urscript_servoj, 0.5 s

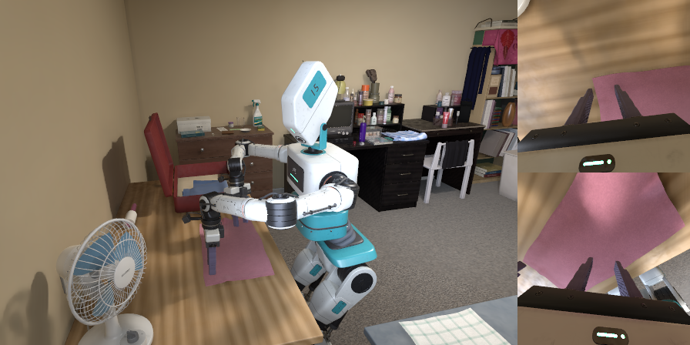R joints 90 45 -88 122 -85 79 -53, 361 -102 88, -3 22 -97, -77 -63 -12, 52. L joints 100 33 -106 91 95 -78 57, 514 161 62, 6 0 -100, 1 -100 0, 52. Torso joints 257. Base. Camera 546 1185 783, -19 -92 -34, -98 21 -2
servoj([1.5655, 0.7873, -1.5370, 2.1379, -1.4827, 1.3866, -0.9223]) # right
rq_move(151) # right
servoj([1.7380, 0.5774, -1.8426, 1.5838, 1.6604, -1.3617, 0.9969]) # left
rq_move(151) # left
set_torso([0.257])
set_base([0.000, 0.000, 0.0000])

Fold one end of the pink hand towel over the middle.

servoj([1.6315, 0.4739, -1.5614, 2.0815, -1.5041, 1.4259, -0.9385]) # right
servoj([1.7281, 0.5698, -1.8447, 1.5751, 1.6538, -1.3540, 0.9975]) # left
set_torso([0.256])
set_base([0.000, 0.000, 0.0002])
